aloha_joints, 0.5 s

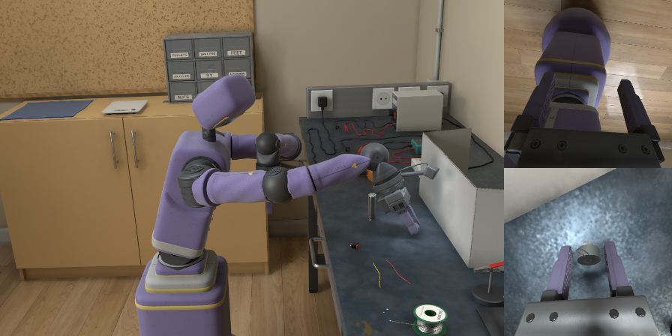R joints 118 36 -81 42 67 -80 -157, 600 -327 820, 48 -23 -85, -32 -95 8, 34. L joints 103 6 -70 120 97 -109 115, 275 -38 756, 0 0 -100, 0 -100 0, 68. Torso joints 90. Camera 286 -1473 1382, -4 94 -34, 100 2 -4
[1.801, 0.104, -1.213, 2.096, 1.689, -1.909, 1.999, 1.00, 2.058, 0.626, -1.405, 0.740, 1.173, -1.388, -2.749, 0.50, 0.090]

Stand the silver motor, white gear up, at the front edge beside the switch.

[1.800, 0.104, -1.213, 2.096, 1.689, -1.909, 1.999, 1.00, 2.061, 0.616, -1.404, 0.718, 1.176, -1.389, -2.759, 0.28, 0.090]
